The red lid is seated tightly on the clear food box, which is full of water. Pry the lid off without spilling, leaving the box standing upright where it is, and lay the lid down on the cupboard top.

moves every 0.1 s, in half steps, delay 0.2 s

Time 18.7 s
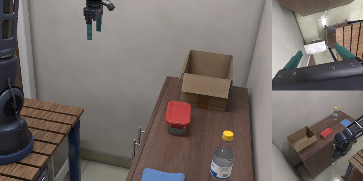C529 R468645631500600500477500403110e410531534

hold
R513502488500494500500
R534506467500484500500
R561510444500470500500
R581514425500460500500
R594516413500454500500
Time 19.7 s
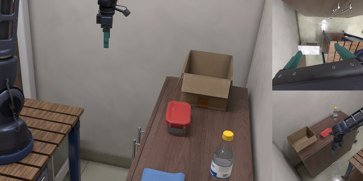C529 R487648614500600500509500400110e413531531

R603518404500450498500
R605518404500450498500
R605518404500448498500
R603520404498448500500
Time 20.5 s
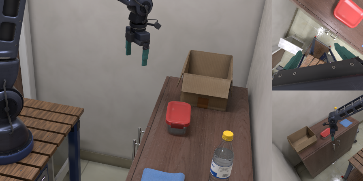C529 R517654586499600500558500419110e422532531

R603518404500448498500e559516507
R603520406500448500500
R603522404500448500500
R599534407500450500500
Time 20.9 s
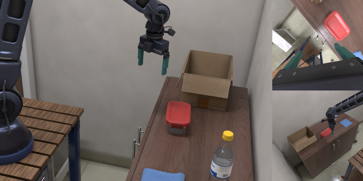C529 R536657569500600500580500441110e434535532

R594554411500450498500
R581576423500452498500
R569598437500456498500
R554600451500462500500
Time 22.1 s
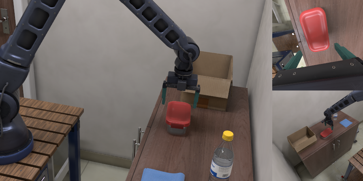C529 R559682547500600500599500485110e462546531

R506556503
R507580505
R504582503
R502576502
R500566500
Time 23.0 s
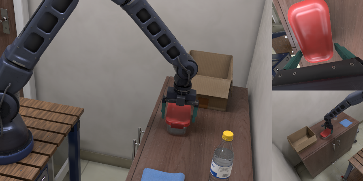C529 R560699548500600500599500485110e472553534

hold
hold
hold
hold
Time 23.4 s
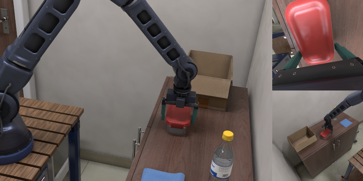C529 R560700548500600500599500485110e472553534

hold
hold
hold
R500498500498500500500
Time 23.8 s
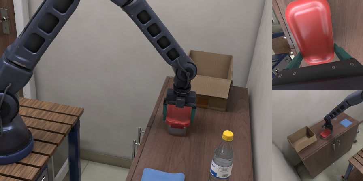C529 R560700548500600500599500485097e472553534

R500494500496500501500
R500492500492500503500
R500488500490500503500
R500488500488502502500
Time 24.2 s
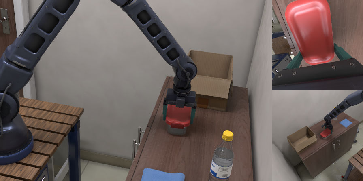C529 R560700548500600500599500485097e472553535

R500486500488500502500
R500484500486500502500
R500484500486500502500
R500488500
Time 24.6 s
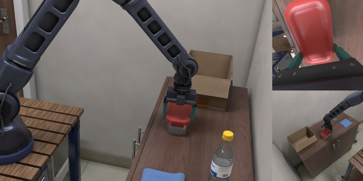C529 R560698548499600494599500485097e471553538

hold
hold
hold
R500472502504500499500
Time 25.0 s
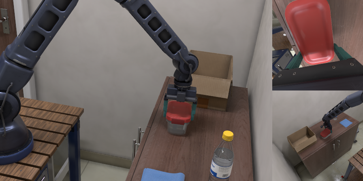C529 R560696548498599488599500485097e470553541

R504448501510500499500
R528434498514500498500
R559442490514500498500e506498471
R595464484512500498500e542522481
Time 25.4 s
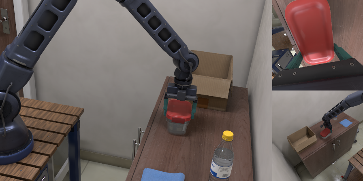C529 R560693548499599490599500485097e469552539

R616486479510500499500
R628502476508500499500
R630516473506500499500
R614538477506500499500
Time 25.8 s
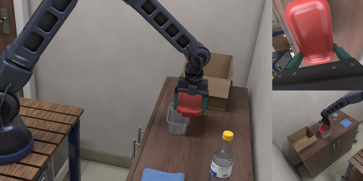C529 R572686546499600496599500485097e472553535

R592564480
R559588488
R531598494502500498500
R512590498e541542509
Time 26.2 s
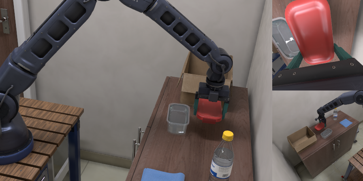C529 R592693542499600500599501485097e489567533

R504574498
R500556500
R500542500
R500526500
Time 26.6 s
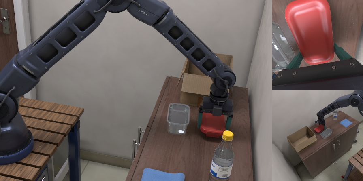C529 R595706542500600500599500485097e495573534

R500512500
hold
hold
R498502500500500500513
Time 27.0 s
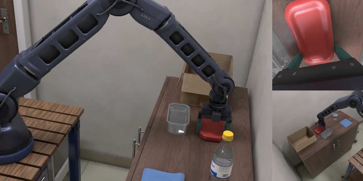C529 R595710542500600500599500485097e497574534

hold
hold
hold
hold
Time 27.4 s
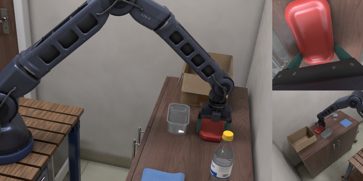C529 R595711542500600500599500485100e497574534

hold
R500494500
R500468500
R500434500
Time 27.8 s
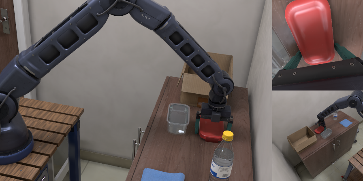C529 R595711542500600500599500485110e497574534

R500402500
R502386500
R500394500
R500412500
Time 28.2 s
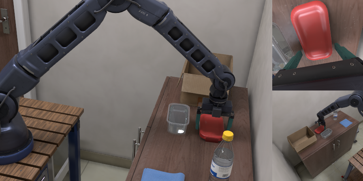C529 R595701542500600500599500485110e492569533

R500444500
R500470500
hold
hold
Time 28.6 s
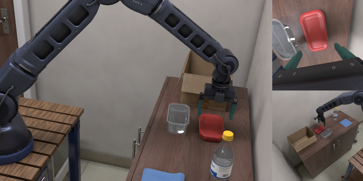C529 R595688542500600500599500485110e487564532

hold
hold
hold
hold
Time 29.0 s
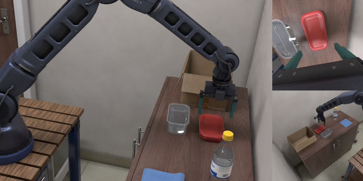C529 R595687542500600500599500485110e487564532

hold
hold
hold
hold
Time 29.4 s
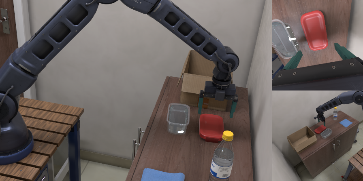C529 R595687542500600500599500485110e487564532

hold
hold
hold
hold
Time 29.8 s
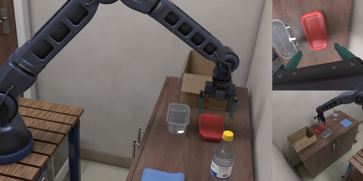C529 R595687542500600500599500485110e487564532

hold
hold
hold
hold
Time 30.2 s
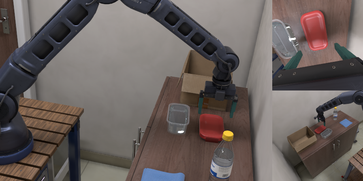C529 R595687542500600500599500485110e487564532

done
